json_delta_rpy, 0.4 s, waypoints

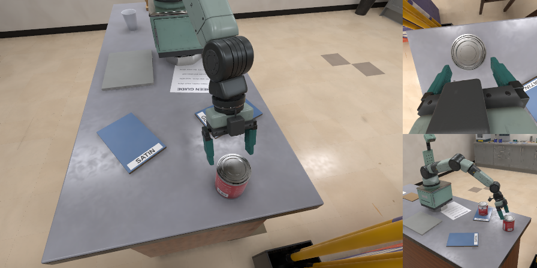R 699 37 1051, 36 3 -93, 10 -100 0, 94. Camera 933 -80 1449, -61 11 -79, 19 98 0

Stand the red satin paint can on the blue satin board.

{"arm": {"position": {"x": 38.7, "y": 4.2, "z": -56.2}}}
